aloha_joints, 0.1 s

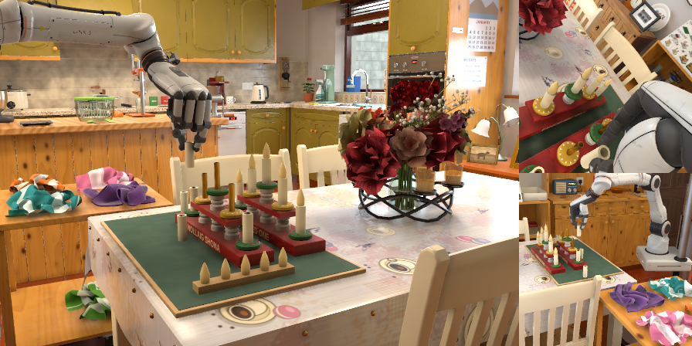R joints -39 23 68 -65 97 49, 630 308 1001, -2 -1 -100, 81 -59 -1, 6, tips 21 47 176, 23 84 178, 9 64 89, -15 60 80, -31 59 72. Torso joints 333. Camera 695 -863 1136, 8 98 -18, 100 -9 -1
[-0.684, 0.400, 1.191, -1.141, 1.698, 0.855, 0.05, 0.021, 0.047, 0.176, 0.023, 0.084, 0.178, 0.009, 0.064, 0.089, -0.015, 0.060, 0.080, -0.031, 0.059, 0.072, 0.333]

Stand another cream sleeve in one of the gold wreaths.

[-0.650, 0.425, 1.157, -1.135, 1.674, 0.838, 0.00, 0.023, 0.061, 0.172, 0.024, 0.071, 0.174, 0.009, 0.065, 0.089, -0.015, 0.060, 0.080, -0.030, 0.059, 0.073, 0.333]
